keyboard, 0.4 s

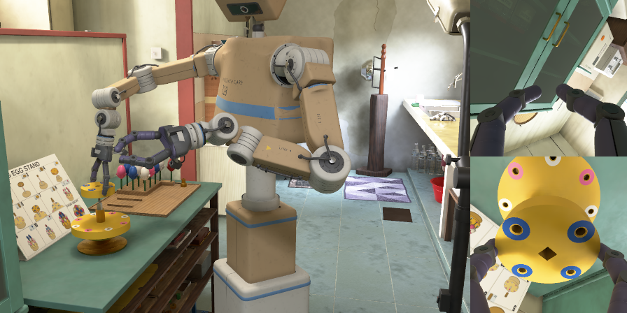R -471 472 1578, -17 98 -12, 56 0 -83, 105, tips 0 -62 147, 0 59 147. L -239 224 998, -88 14 -46, 46 52 -72, 16, tips 0 16 146, 0 -16 147. Base. Camera 691, 0 23 97, 100 1 0

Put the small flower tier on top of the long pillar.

R> f33 k1 x15
